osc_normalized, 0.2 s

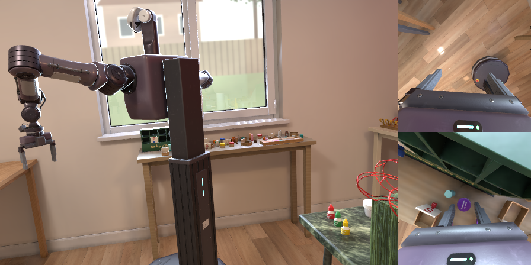R 445 -559 50, 25 -7 -97, -29 -96 0, 46. L 372 410 189, 0 0 -100, 0 -100 0, 110. Base. Camera -892 979 481, 58 -79 -17, -81 -58 -7

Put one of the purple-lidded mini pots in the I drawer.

[0.017, -0.005, -0.058, 0.000, 0.000, 0.000, 0.16, 0.004, -0.001, -0.001, 0.000, 0.000, 0.000, -1.00, 0.000, 0.000, 0.000]
